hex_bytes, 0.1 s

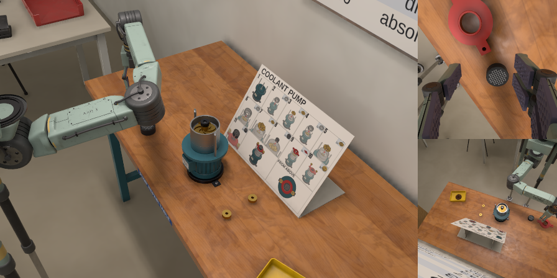R -251 906 1260, -1 100 0, 100 1 5, 66. Base. Camera 1809, 0 68 73, 100 0 0

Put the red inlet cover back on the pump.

8A77A78967F380068F73A800800800
